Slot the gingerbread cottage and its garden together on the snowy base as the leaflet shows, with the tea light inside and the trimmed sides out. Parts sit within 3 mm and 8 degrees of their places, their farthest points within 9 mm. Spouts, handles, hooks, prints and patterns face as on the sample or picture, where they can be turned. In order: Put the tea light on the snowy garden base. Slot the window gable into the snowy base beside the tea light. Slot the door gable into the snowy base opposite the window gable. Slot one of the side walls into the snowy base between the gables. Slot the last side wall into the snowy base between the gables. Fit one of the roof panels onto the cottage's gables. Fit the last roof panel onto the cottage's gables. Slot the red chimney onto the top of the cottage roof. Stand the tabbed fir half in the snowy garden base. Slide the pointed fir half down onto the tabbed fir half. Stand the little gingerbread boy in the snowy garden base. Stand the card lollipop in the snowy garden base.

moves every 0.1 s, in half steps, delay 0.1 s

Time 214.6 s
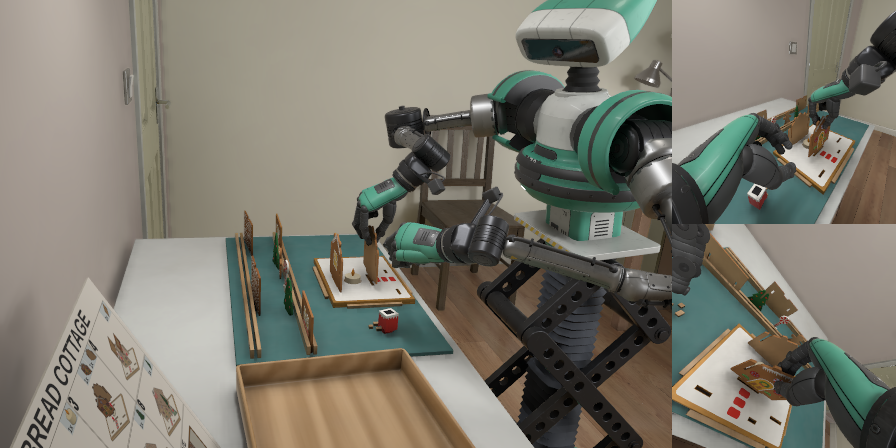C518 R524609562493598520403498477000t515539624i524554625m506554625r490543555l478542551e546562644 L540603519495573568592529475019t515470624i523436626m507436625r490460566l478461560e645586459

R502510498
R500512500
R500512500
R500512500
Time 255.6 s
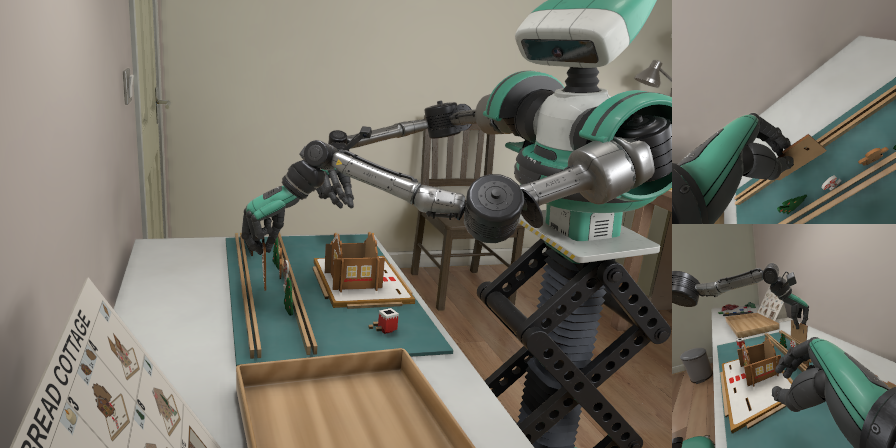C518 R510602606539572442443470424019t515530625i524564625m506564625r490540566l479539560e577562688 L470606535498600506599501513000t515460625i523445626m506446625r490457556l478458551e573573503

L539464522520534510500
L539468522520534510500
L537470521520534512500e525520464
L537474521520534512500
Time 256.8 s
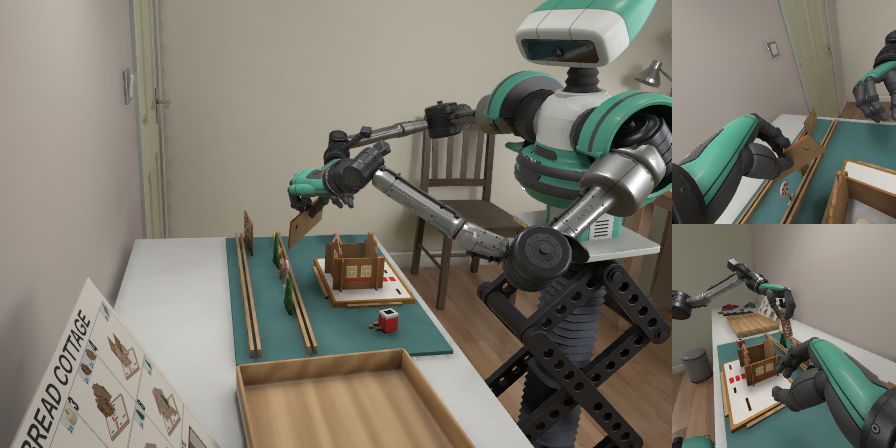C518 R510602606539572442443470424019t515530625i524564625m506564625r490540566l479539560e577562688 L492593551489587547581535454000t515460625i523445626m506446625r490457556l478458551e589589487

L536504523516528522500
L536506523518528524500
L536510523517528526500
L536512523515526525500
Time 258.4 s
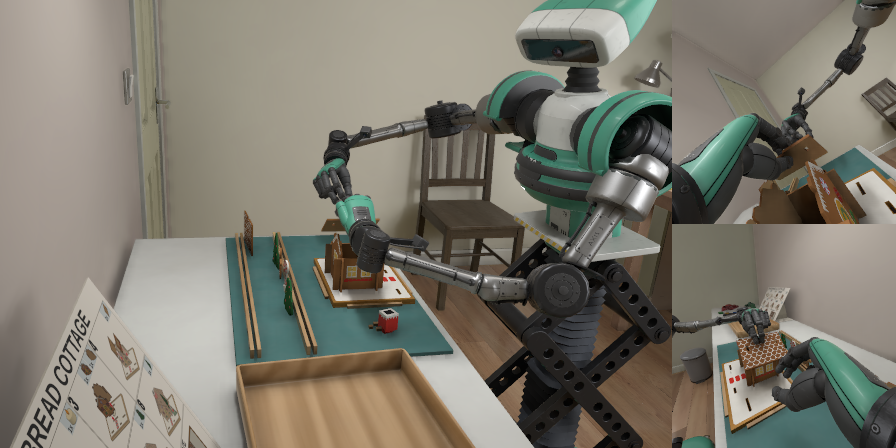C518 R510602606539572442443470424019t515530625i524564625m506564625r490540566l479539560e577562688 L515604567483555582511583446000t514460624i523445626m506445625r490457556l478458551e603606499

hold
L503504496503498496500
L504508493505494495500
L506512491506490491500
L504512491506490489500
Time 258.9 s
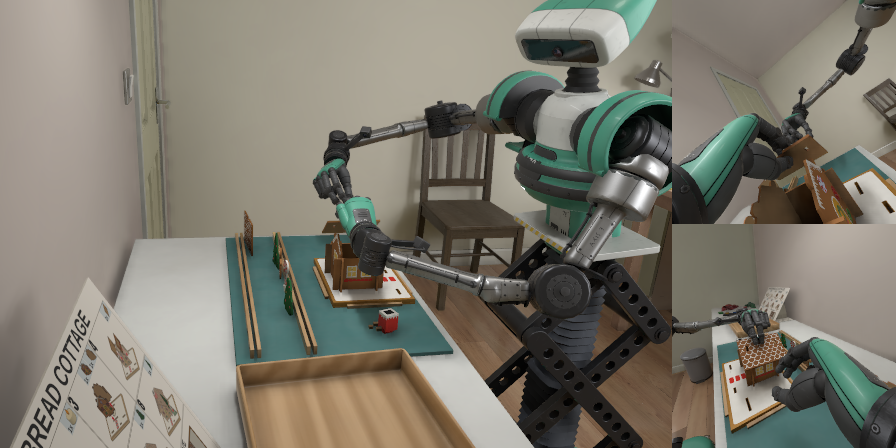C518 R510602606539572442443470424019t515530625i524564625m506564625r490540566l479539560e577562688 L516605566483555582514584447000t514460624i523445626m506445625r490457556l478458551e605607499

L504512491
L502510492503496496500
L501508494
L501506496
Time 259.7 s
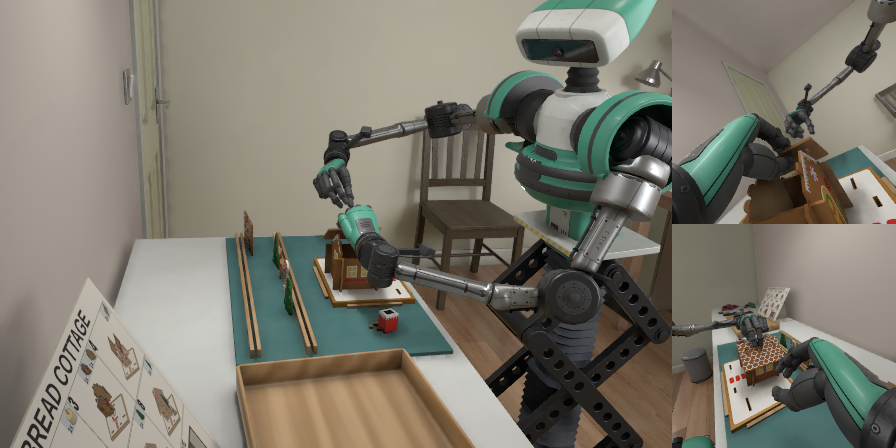C518 R510602606539572442443470424019t515530625i524564625m506564625r490540566l479539560e577562688 L516608564482553583520585451000t515460625i523446625m507445626r490457556l478458551e608609498

L500504498498506510500
L498504498498506508500
hold
hold
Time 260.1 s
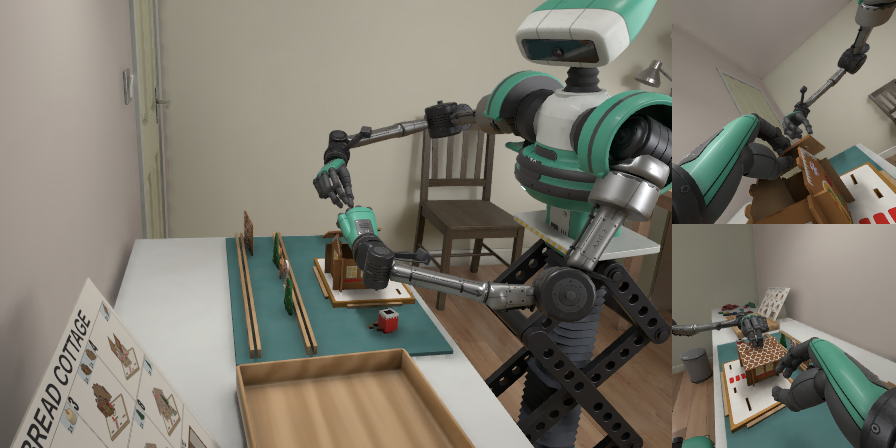C518 R510602606539572442443470424019t515530625i524564625m506564625r490540566l479539560e577562688 L516608564482552583513585449000t515459625i523445626m507445626r490457556l478458551e606608499

hold
L500498502
L499494504
L498486510
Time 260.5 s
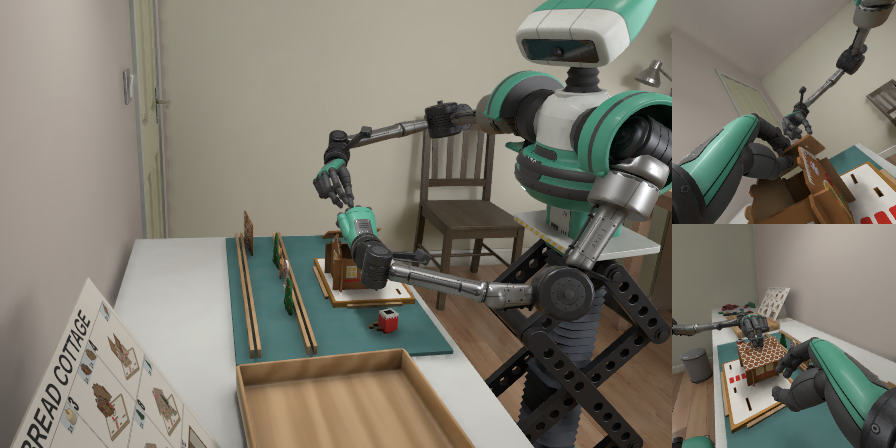C518 R510602606539572442443470424019t515530625i524564625m506564625r490540566l479539560e577562688 L516608564482552583513585449000t515460625i523445626m507445626r490457556l478458551e606608499

L497480514
L497480514
L500484512
L501490506
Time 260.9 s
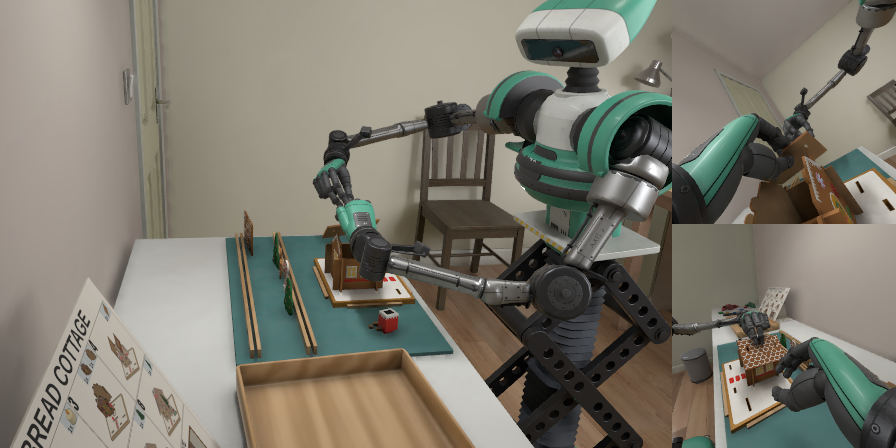C518 R510602606539572442443470424019t515530625i524564625m506564625r490540566l479539560e577562688 L515605566482553583513585449000t516460625i523444626m507446626r490457556l478458551e605607500

hold
hold
Lt499490496i499507497
hold
L500502498501502506500e495496495
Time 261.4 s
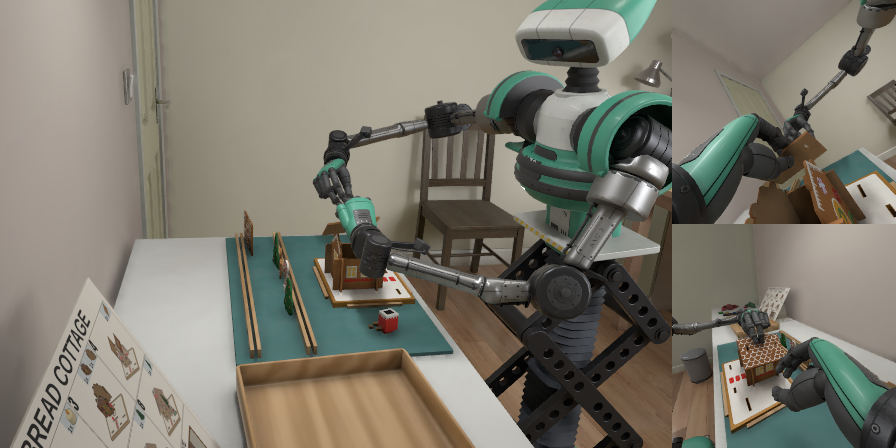C518 R510602606539572442443470424019t515530625i524564625m506564625r490540566l479539560e577562688 L515604567482553583513585449000t516460625i523445626m507446626r490457556l478458551e605607500

L499506496500508512500e486488487
L498510491498512520500i499504498m499505497
L498512489499514524500
L498510489500512522500
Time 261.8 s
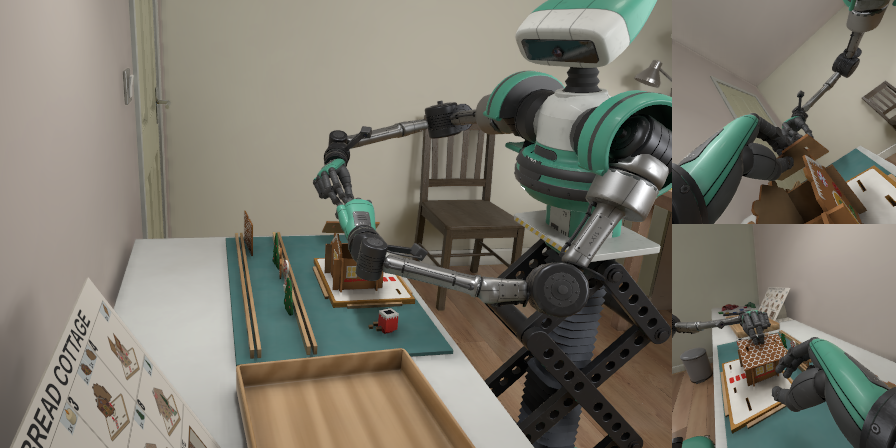C518 R510602606539572442443470424019t515530625i524564625m506564625r490540566l479539560e577562688 L515605566482552584504585448000t515460624i523446625m507446626r490457556l478458551e603606498

L500510492500508512500
L501508494
L503506496
L503504496
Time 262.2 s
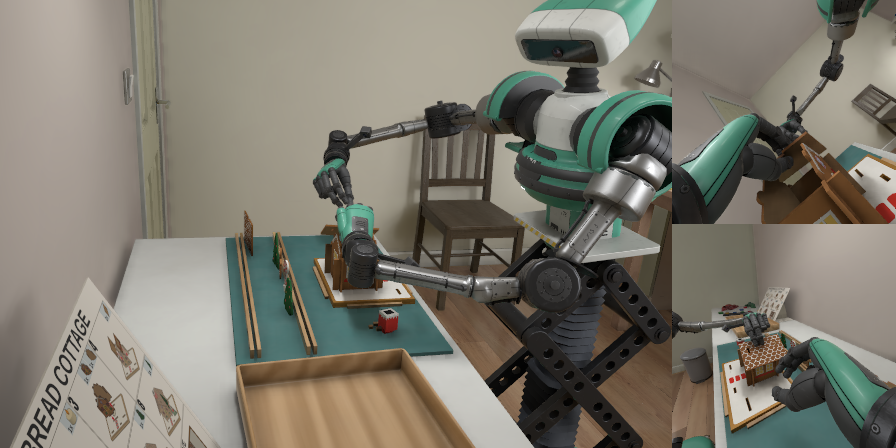C518 R510602606539572442443470424019t515530625i524564625m506564625r490540566l479539560e577562688 L515607564482550585492585449000t515460624i524445625m506446625r490457556l478458551e600604500

L504502499
L504502499498498498500
L504502499501496494500
L502504498502494492500
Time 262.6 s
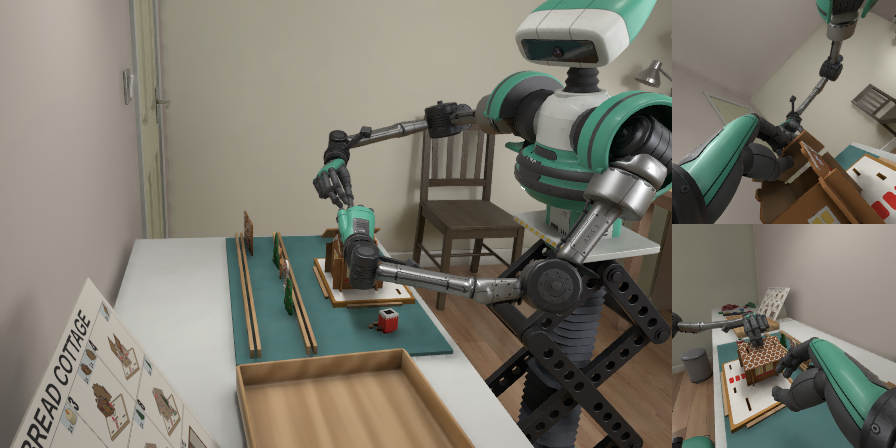C518 R510602606539572442443470424019t515530625i524564625m506564625r490540566l479539560e577562688 L516607564482550585493585449000t515460624i524444625m506446625r490457556l478458551e601605499

L503504496502494490500e512504490
L501504496502494492500
Lt500491498i499507498
hold
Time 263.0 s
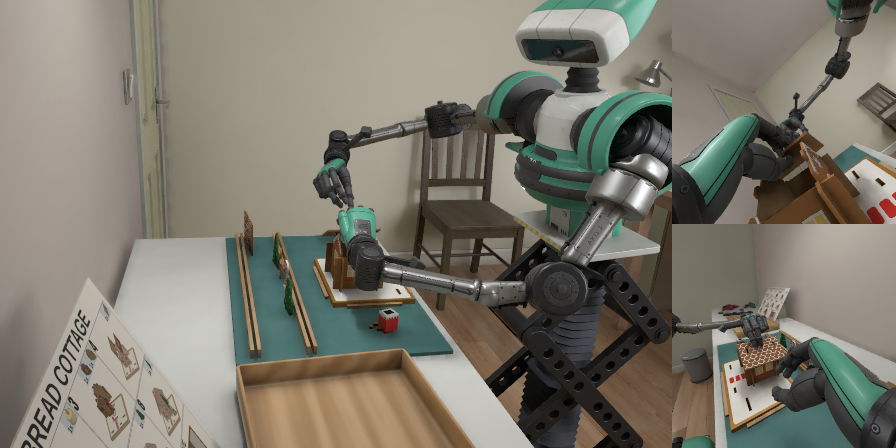C518 R510602606539572442443469424019t515530625i524564625m506564625r490540566l479539560e577562688 L516608564482550585500586449000t515459624i524444625m506445625r490457556l478458551e603606498

hold
hold
L500500502
L499494504
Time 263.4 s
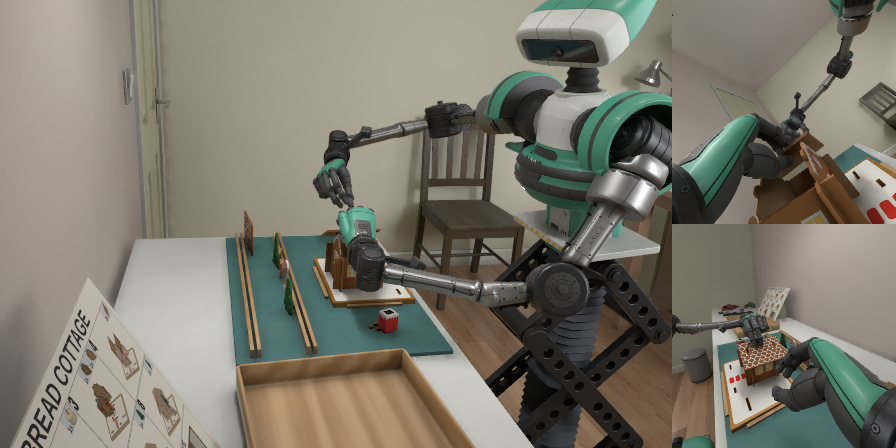C518 R510602606539572442443470424019t515530625i524564625m506564625r490540566l479539560e577562688 L516608564481550585501586450000t515459625i524443626m506445626r490457556l478458551e603606498

L498486510
L495478513502500502500
L495478513
L498484510
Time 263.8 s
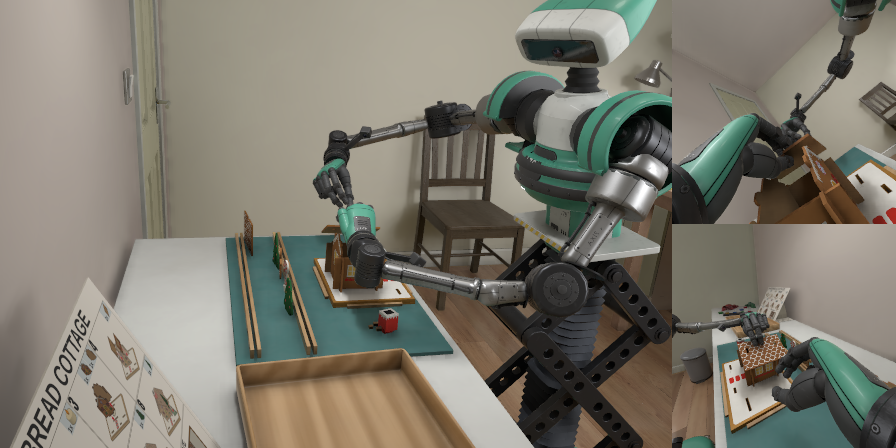C518 R510602606539572442443470424019t515530625i524564625m506564625r490540566l479539560e577562688 L515606565481550585501586450000t515460625i524445625m506445625r490457556l478458551e603606498

L501492506
hold
hold
hold
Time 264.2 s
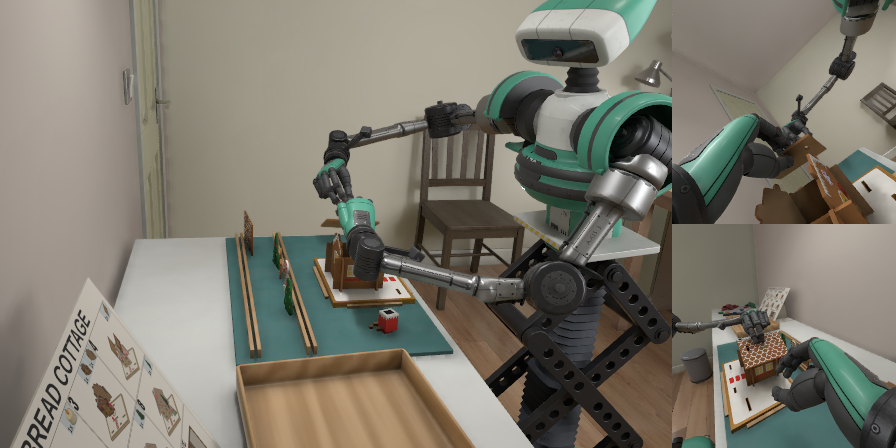C518 R510602606539572442443470424019t515530625i524564625m506564625r490540566l479539560e577562688 L515604567481549585500587450000t515460625i524445625m506445625r490457556l478458551e602605499

L502502498497496493500
L505504495494492487500
L507506493491488482500
L508508491490488480500
L505510493491490482500
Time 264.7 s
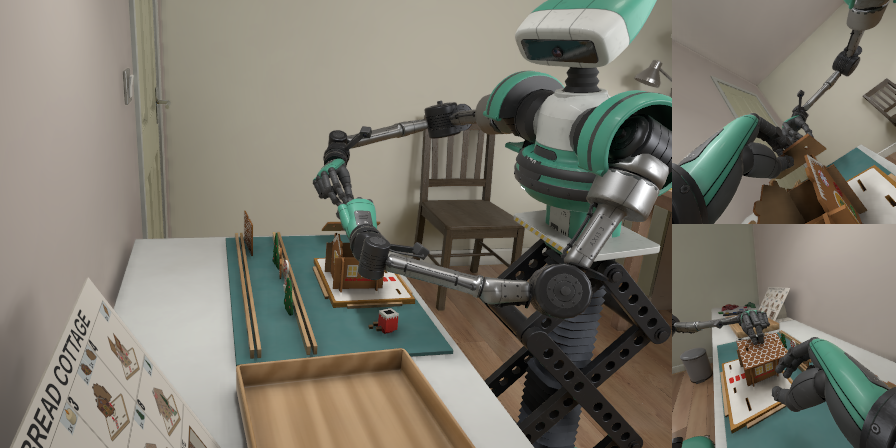C518 R510602606539572442443470424019t515530625i524564625m506564625r490540566l479539560e577562688 L516605566481554582509584447000t515460625i524445625m506445625r490457556l478458551e605606497

L504508493
L503506496498498498500
L501506496
L501504496
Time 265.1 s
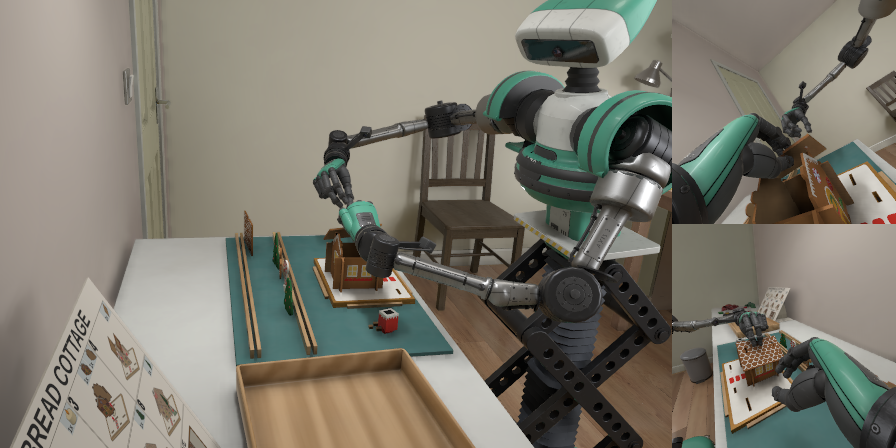C518 R510602606539572442443470424019t515530625i524564625m506564625r490540566l479539560e577562688 L517607564481558579518581444000t515460625i524445625m506445625r490457556l478458551e607606494

L499502496
L498502498
L498502500500502502500
L498502498499504506500
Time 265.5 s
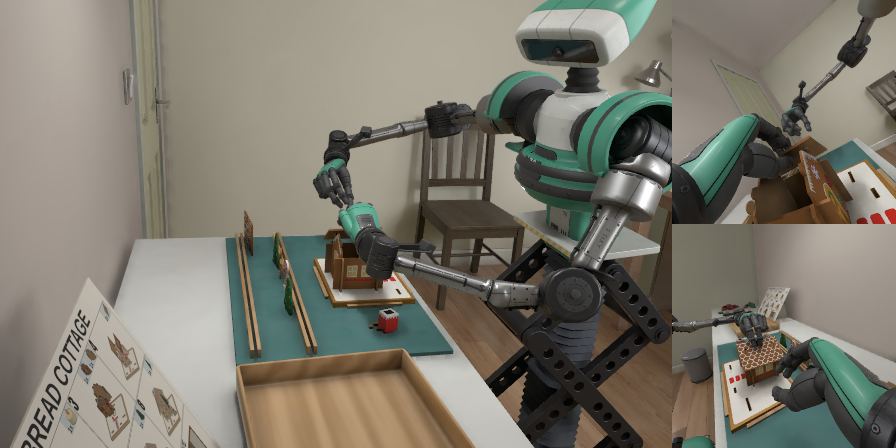C518 R510602606539572442443470424019t515530625i524564625m506564625r490540566l479539560e577562688 L517607564481558579518581444000t515460625i524446625m506445626r490457556l478458551e607606494

L498502498498506508500
L498502498498506508500
L500504498496504507500
hold
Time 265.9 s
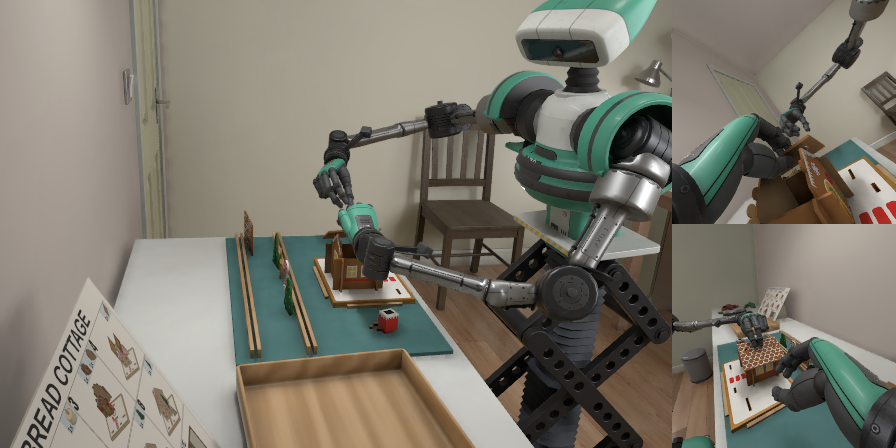C518 R510602606539572442443470424019t515530625i524564625m506564625r490540566l479539560e577562688 L516608564482558579513581443000t515460625i524445625m506445625r490457556l478458551e606606495

L502502498500502502500
L500502498
hold
hold
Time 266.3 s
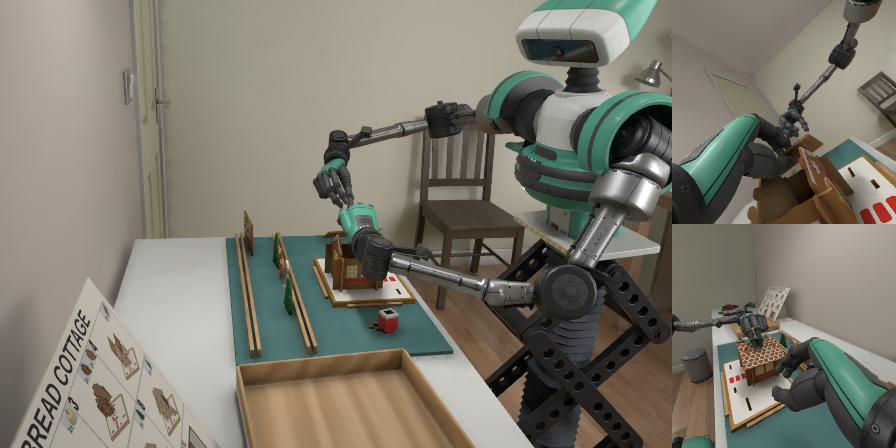C518 R510602606539572442443469424019t515530625i524564625m506564625r490540566l479539560e577562688 L516608563481558579510581443000t515460625i524444625m506445625r490457556l478458551e605606495

L502498500
L501494504
L500484510
L499476514t501490496
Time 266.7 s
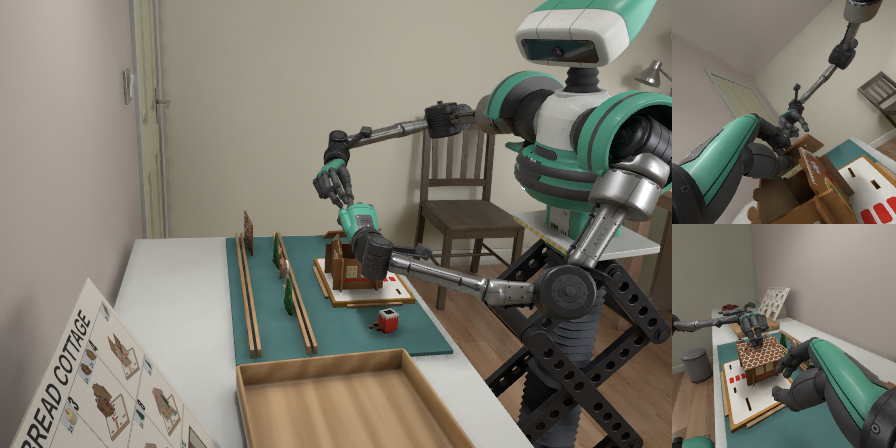C518 R510602606539572442443470424019t515530625i524564625m506564625r490540566l479539560e577562688 L516608563481558579510581443000t515460625i524445625m506446625r490457556l478458551e605606495

L499478514
L500484510m500502499
L499490506
hold
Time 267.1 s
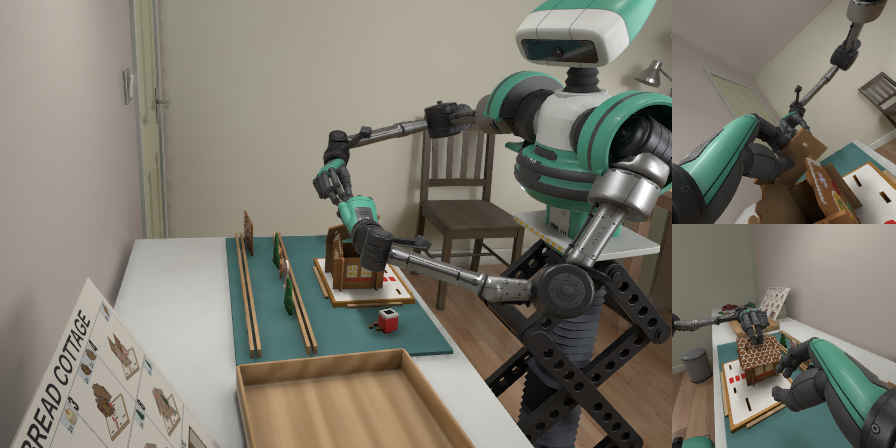C518 R510602606539572442443470424019t515530625i524564625m506564625r490540566l479539560e577562688 L516604566481558579510581442000t516461625i524444625m506448624r490457556l478458551e604605495

hold
Lt498488496m500501500
hold
L502500500500498500500
L504502499501496496500
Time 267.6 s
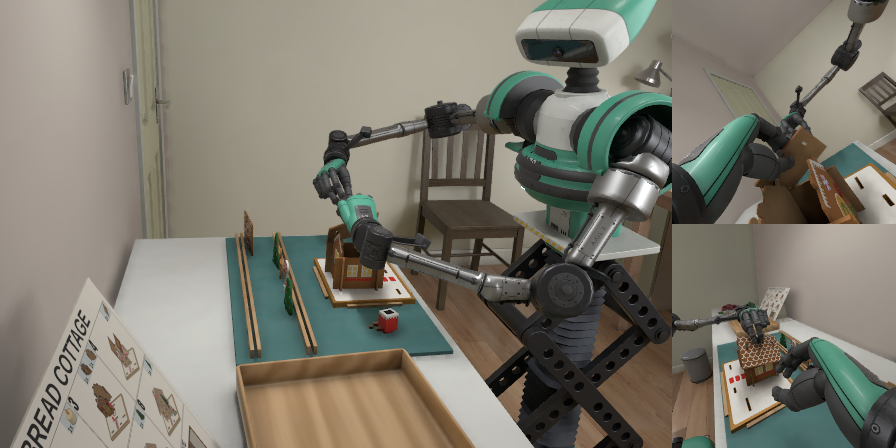C518 R510602606539572442443470424019t515530625i524564625m506564625r490540566l479539560e577562688 L516604566481558579510581443000t516461625i524444626m507448625r490457556l478458551e604605495

L505506495502494492500
L505512493504494489500e514504489
L505514493504494491500e514504489
L504512493502494492500e511504494
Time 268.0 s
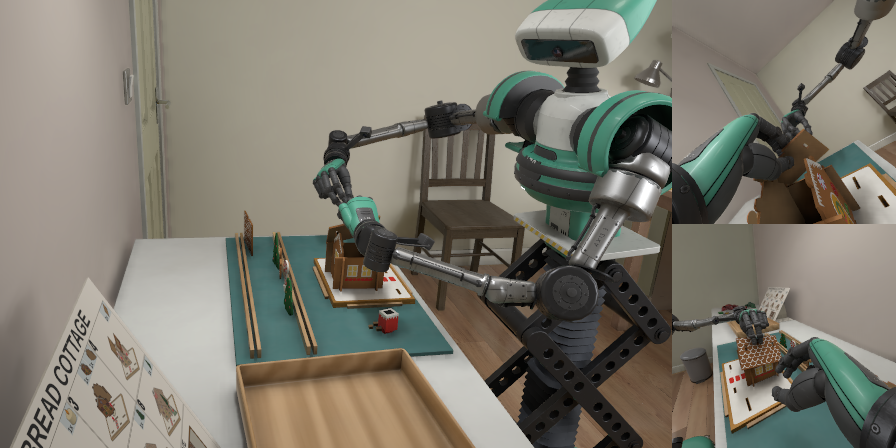C518 R510602606539572442443470424019t515530625i524564625m506564625r490540566l479539560e577562688 L516605565481558579516581444000t515460625i524444625m507446626r490457556l478458551e606606494

L501508496e508502500
L500506498m499505497
L498504498
hold
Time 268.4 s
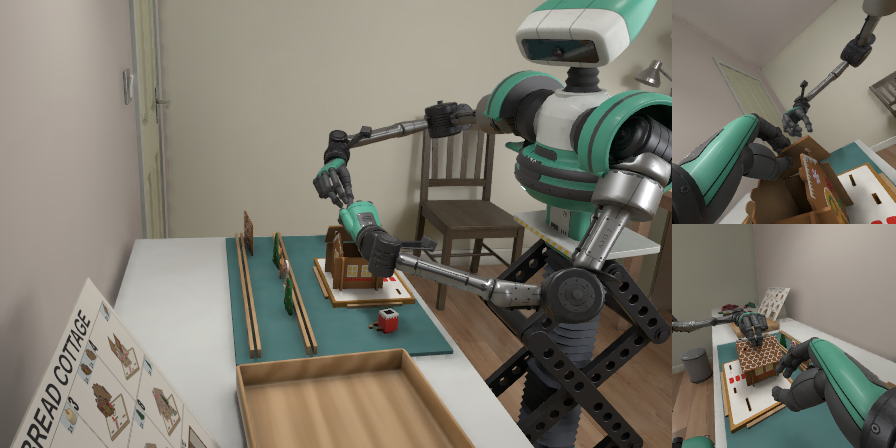C518 R510602606539572442443469424019t515530625i524564625m506564625r490540566l479539560e577562688 L517607564481558579520581445000t514460625i524446625m507445626r490457556l478458551e608606493

L496500499
L496500499
L496500499
L496500499
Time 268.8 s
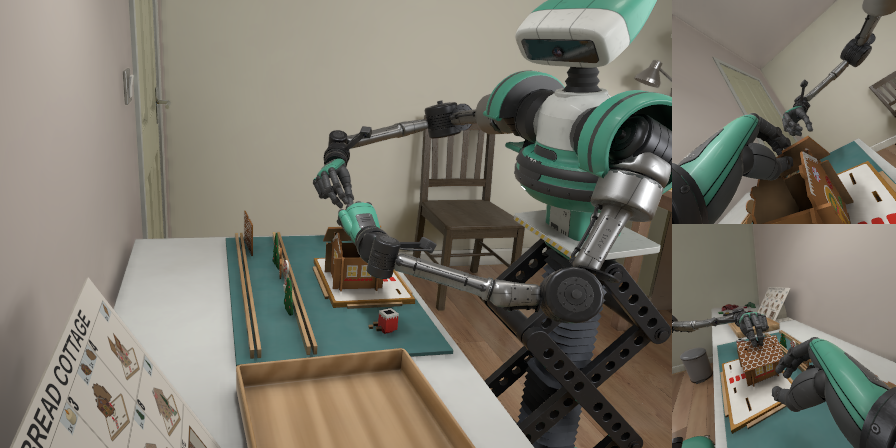C518 R510602606539572442443470424019t515530625i524564625m506564625r490540566l479539560e577562688 L516607564481558579520581445000t514460625i524446625m506445625r490457556l478458551e607606493

hold
Lt502490497
hold
hold
L500500500499500506500
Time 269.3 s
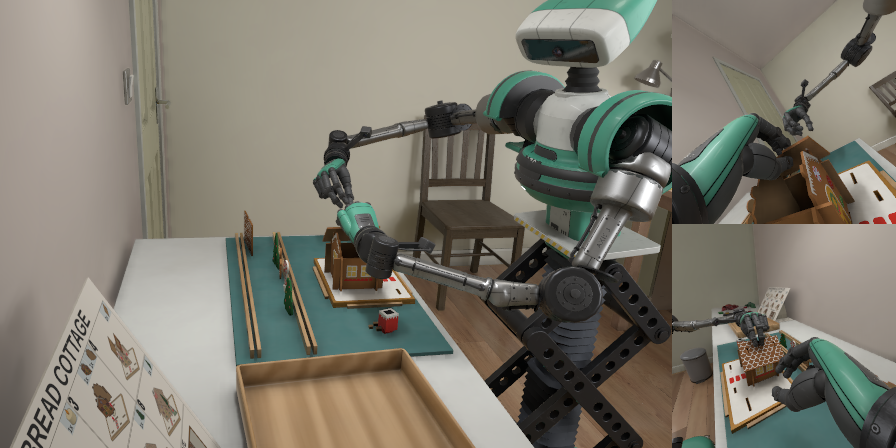C518 R510602606539572442443470424019t515530625i524564625m506564625r490540566l479539560e577562688 L516607564481558579520581445000t514460625i524446625m506445625r490457556l478458551e607606493

L502502500498502512500
L502502500497504514500
L502504498497506514500
L500502498498506512500
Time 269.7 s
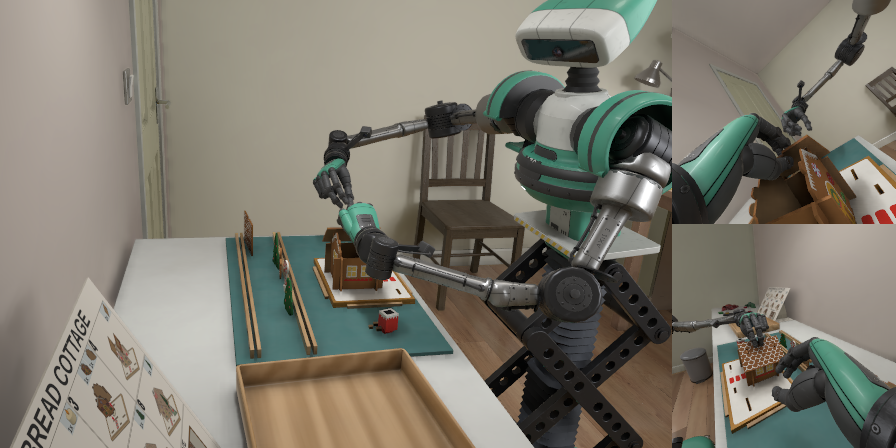C518 R510602606539572442443470424019t515530625i524564625m506564625r490540566l479539560e577562688 L516607564479558579514581444000t514460625i524446625m506445625r490457556l478458551e607606494

L500502498496504507500
hold
hold
hold
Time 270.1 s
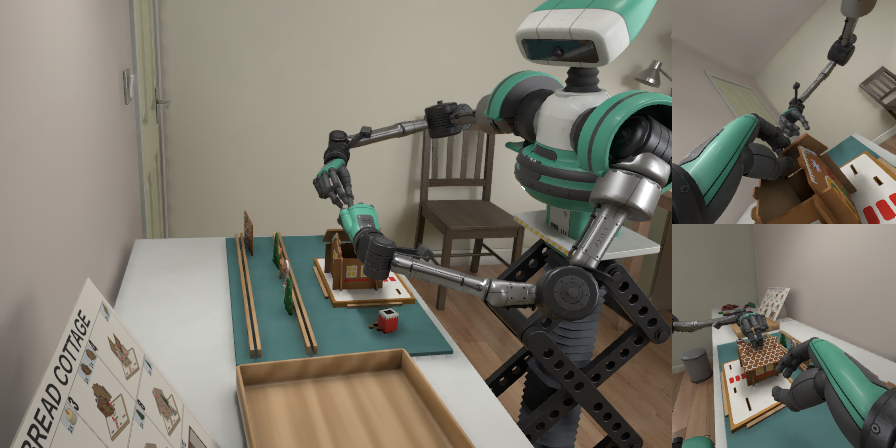C518 R510602606539572442443470424019t515530625i524564625m506564625r490540566l479539560e577562688 L516608564478558578508581442000t515460625i524445625m506446625r490457556l478458551e606606494

L500502498t502479491i498510496m499509496r500500501l501500501
L503504496500500498500t505465481i496517492m499516491r500501502
L503508494t507458473i495522488m498520488r500500501
L504510493500498498500
L504510493t506460474i495523488r500499499l500500499
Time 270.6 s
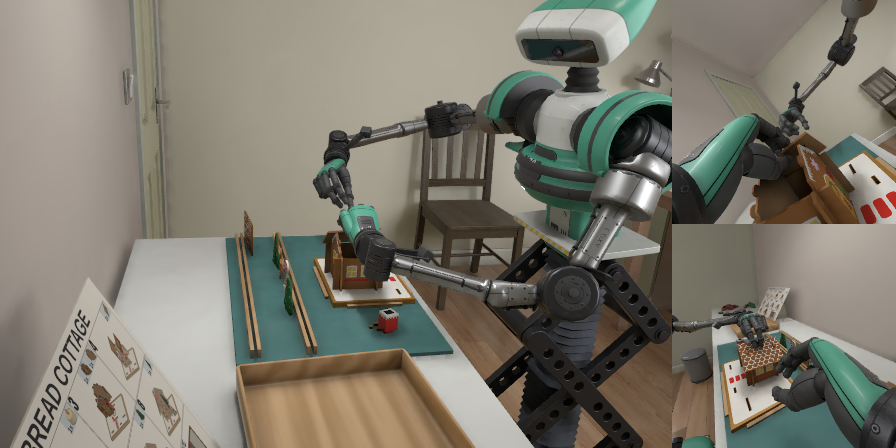C518 R510602606539572442443470424019t515530625i524564625m506564625r490540566l479539560e577562688 L516609563478558578509581442000t515458624i523445625m505446625r490458557l478458552e606606494

L504510493t506460475
hold
hold
hold
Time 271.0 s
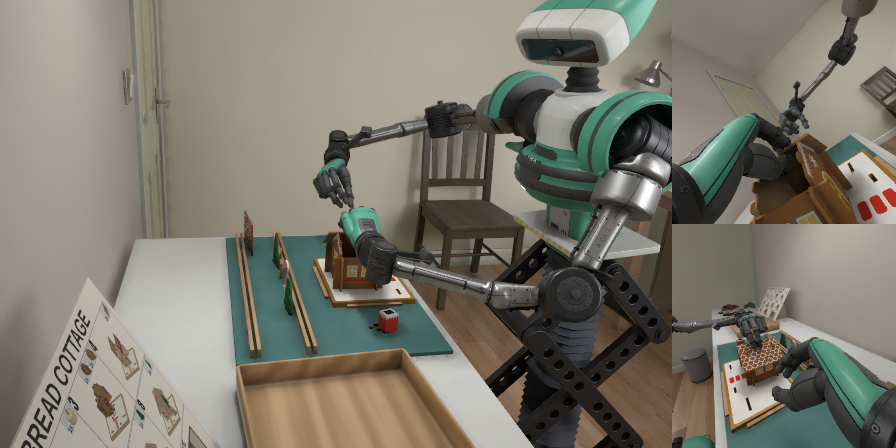C518 R510602607539572442443469424019t515530625i524564625m506564625r490540566l479539560e577562688 L517609563477558578510581443000t516458624i525445625m507446625r490457556l478458551e607606494

L499506496
L497506495
L497506495
hold
hold
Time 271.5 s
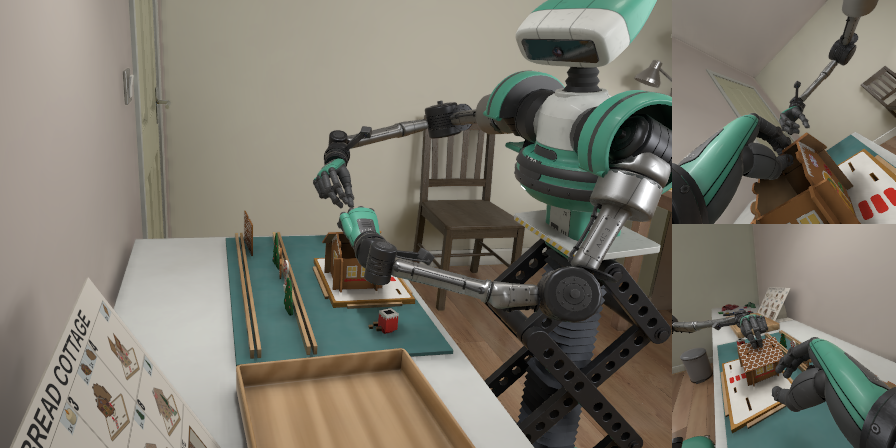C518 R510602607539572442443469424019t515530625i524564625m506564625r490540566l479539560e577562688 L516609562477558578510581443000t516458624i525445625m507446625r490457556l478458551e607606494

L500502498t504468483i495518492m497516491
L502500500t501489496i498506498m499506498
L502500500t500501500i500499500m499500500
Li500498500m499499500
Lt500501499m500498499
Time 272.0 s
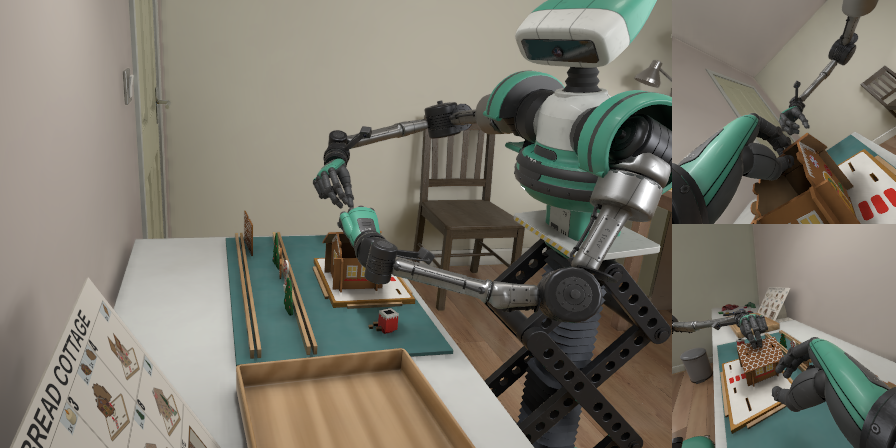C518 R510602606539572442443470424019t515530625i524564625m506564625r490540566l479539560e577562688 L516609562477558578510581442000t516460624i525444625m508445626r490457556l478458551e607606494

L500500500t500501499i500498499m500498499
Lt499507500i500495500m500495500r500501501l500501501
Li500494500m499495500r500500503
Li499497500m499497500r500502506l501502505
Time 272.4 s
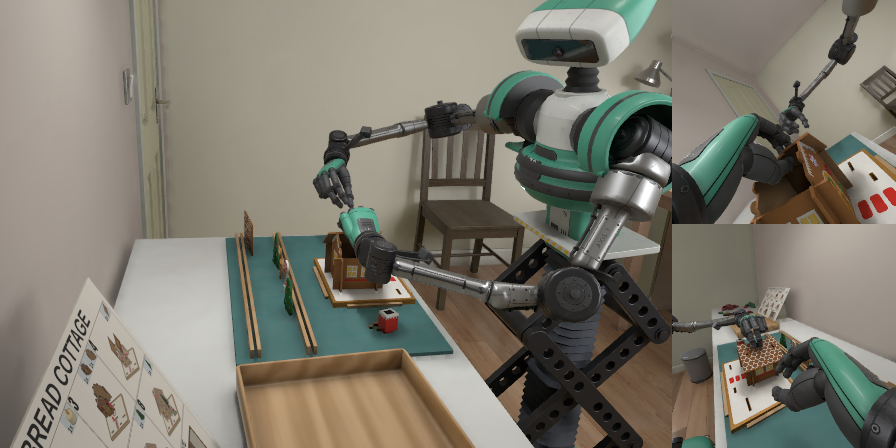C518 R510602606539572442443470424019t515530625i524564625m506564625r490540566l479539560e577562688 L516609562478558578510581442009t516464624i525440625m508440625r490457557l478459551e607606494

Lt500501500i499501500m499500500r500501503l501501504
Li499502500r500503504l501502504
R496498499502502500500 L500496498r500502504l500500504
R489498496506502501500 L502492492r500501504l500500504
